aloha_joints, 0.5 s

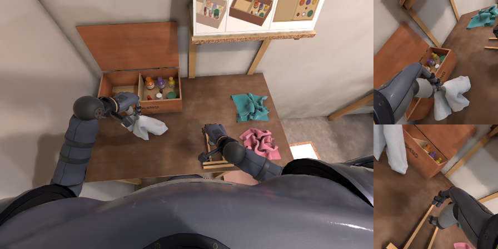R joints -15 35 -41 122 -17 -53 48, 336 -128 106, 12 4 -99, 97 22 13, 30, tips 15 24 125, 24 69 125, 6 69 125, -10 41 66, -21 39 59. L joints 0 25 -13 126 30 -78 -4, 433 168 225, 3 -1 -100, -86 52 -3, 0, tips 14 -41 124, 24 -47 125, 6 -49 126, -10 -42 56, -22 -42 51. Torso joints 893. Base. Head -6 66. Camera 110 -6 781, 41 -4 -91, -10 -100 0
[-0.006, 0.435, -0.223, 2.197, 0.515, -1.360, -0.062, 0.00, 0.014, -0.041, 0.124, 0.024, -0.047, 0.125, 0.006, -0.049, 0.126, -0.010, -0.042, 0.056, -0.022, -0.042, 0.051, -0.265, 0.618, -0.719, 2.137, -0.291, -0.927, 0.845, 0.32, 0.015, 0.024, 0.125, 0.024, 0.069, 0.125, 0.006, 0.069, 0.125, -0.010, 0.041, 0.066, -0.021, 0.039, 0.059, 0.893, 0.000, 0.000, 0.000, -0.100, 1.149]

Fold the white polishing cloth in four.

[-0.084, 0.511, -0.248, 2.209, 0.652, -1.271, -0.216, 0.00, 0.022, -0.086, 0.095, 0.016, -0.026, 0.113, 0.003, -0.025, 0.110, -0.010, -0.042, 0.056, -0.021, -0.041, 0.051, -0.265, 0.617, -0.719, 2.137, -0.291, -0.927, 0.845, 0.31, 0.015, 0.023, 0.124, 0.023, 0.070, 0.126, 0.006, 0.069, 0.125, -0.010, 0.041, 0.065, -0.021, 0.039, 0.059, 0.893, 0.000, 0.000, 0.000, -0.100, 1.149]
